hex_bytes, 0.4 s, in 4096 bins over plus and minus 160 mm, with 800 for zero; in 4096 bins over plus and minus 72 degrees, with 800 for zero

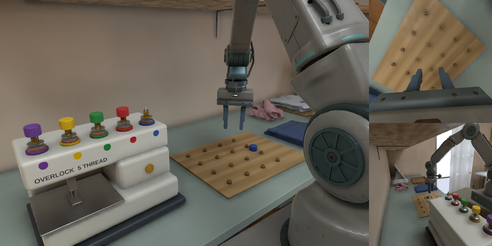R 157 287 774, -1 100 -1, -97 -1 22, 40. Base. Camera 418, -1 34 94, 100 2 0

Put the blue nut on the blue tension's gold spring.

551572A647FA7FA6F9A3C800800800
